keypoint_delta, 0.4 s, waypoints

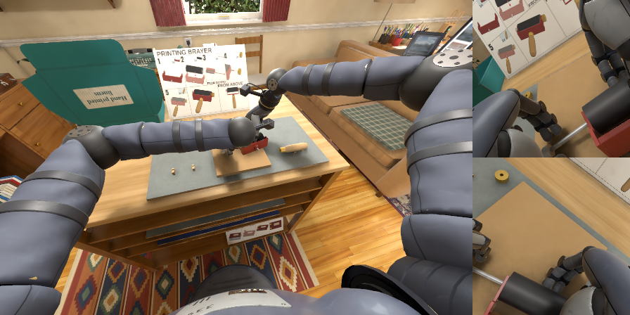R 60 411 470, -4 89 -45, -41 39 82, 33, tips 15 23 124, 23 71 125, 7 71 125, -10 43 58, -22 41 52. L -37 417 413, -7 99 12, 45 14 -88, 22, tips 15 -28 124, 23 -65 126, 7 -65 125, -10 -41 63, -22 -40 57. Head -8 49. Camera 468, 0 75 67, 100 0 0

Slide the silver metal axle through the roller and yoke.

R500499500493507512505495487t501508498i500496499m500496499r500499501l500500500 L464500481500500499500500499t500500500i500500500m500500500r500501502l500500502
